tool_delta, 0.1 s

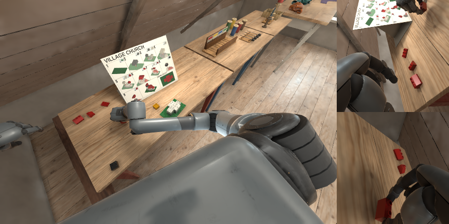R -256 554 305, -11 94 33, -99 -14 4, 13, tips 14 24 123, 25 64 124, 6 44 67, -13 41 59. L -550 420 158, -39 85 35, -60 6 -80, 37, tips 17 -10 124, 27 -83 125, 6 -44 75, -13 -40 67. Camera 602, 0 84 54, 100 0 0

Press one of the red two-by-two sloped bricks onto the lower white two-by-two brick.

R472458485496498513487t506525493i498475490m500500497r500501498 L500499499500500500501t500500500i500500500m500500499r500500500
